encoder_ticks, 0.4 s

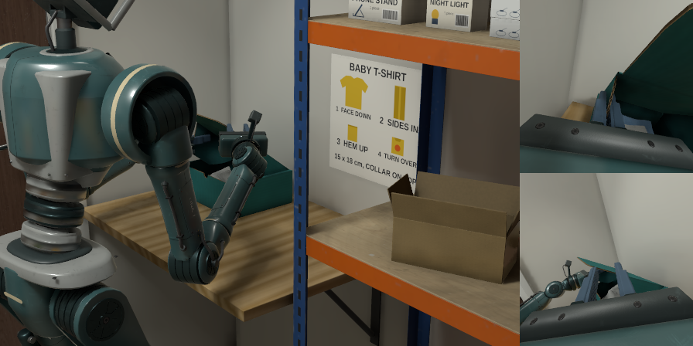R joints 8 4 -16 111 68 -36 -49, 506 -4 253, 64 76 12, 77 -64 -5, 30. L joints 12 8 0 92 40 -18 -26, 633 241 159, 99 -16 -3, -16 -98 7, 3. Torso joints 437. Base. Camera -862 -1271 754, 71 63 -31, 66 -76 -1
2135,2093,1869,3315,2820,1634,1496,30,2181,2144,2046,3091,2501,1847,1748,3,437,0,0,2048

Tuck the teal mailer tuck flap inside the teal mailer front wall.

2143,2070,1901,3309,2826,1563,1663,30,2181,2143,2047,3091,2501,1847,1749,6,436,0,0,2048
